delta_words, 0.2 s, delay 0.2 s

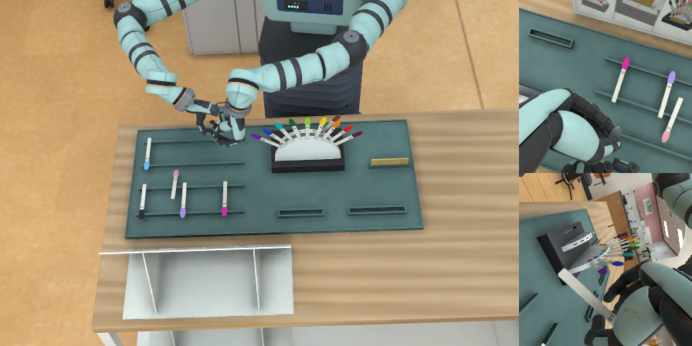R -193 1452 1143, 20 89 -41, 98 -20 3, 10, tips 14 23 91, 15 56 92, 6 36 61. L -192 1431 1115, -73 64 22, -54 -75 39, 0, tips 13 -34 103, 17 -46 103, 3 -45 102. Base. Camera 1605, -5 82 57, 100 6 0

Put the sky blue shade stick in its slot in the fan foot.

R left 13 up 21 away 10 tipaway 1 cw 1 tipleft 1 open 1t500499500i500500500m500500501 L right 0t501496499i500503499m500502499 B500500500
